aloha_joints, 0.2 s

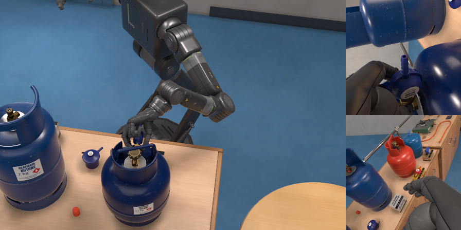R joints 115 31 -50 122 86 -104 141, 329 -24 504, 27 75 -60, 87 -46 -18, 96, tips 15 -12 123, 21 106 124, 4 106 125, -13 107 122, -28 104 102. L joints 2 64 35 114 59 -71 -55, 436 551 297, 55 64 -54, -76 65 0, 25, tips 14 -27 124, 24 -68 125, 6 -67 124, -10 -40 64, -21 -39 58. Torso joints 385. Camera 948 1391 1621, -40 -51 -76, -80 59 3
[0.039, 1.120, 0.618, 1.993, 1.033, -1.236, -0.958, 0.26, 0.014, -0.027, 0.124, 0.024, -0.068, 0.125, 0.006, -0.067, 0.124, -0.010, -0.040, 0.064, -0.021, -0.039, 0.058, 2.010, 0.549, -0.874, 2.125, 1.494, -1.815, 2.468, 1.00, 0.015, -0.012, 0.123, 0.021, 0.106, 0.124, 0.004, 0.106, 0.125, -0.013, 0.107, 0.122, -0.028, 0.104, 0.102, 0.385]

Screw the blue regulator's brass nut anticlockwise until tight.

[0.033, 0.956, 0.717, 2.008, 1.055, -1.147, -0.979, 0.10, 0.018, -0.057, 0.112, 0.022, -0.053, 0.120, 0.005, -0.055, 0.119, -0.010, -0.040, 0.061, -0.020, -0.039, 0.055, 2.009, 0.551, -0.873, 2.126, 1.495, -1.815, 2.467, 1.00, 0.015, -0.012, 0.123, 0.021, 0.106, 0.124, 0.004, 0.106, 0.125, -0.013, 0.107, 0.122, -0.028, 0.104, 0.102, 0.385]
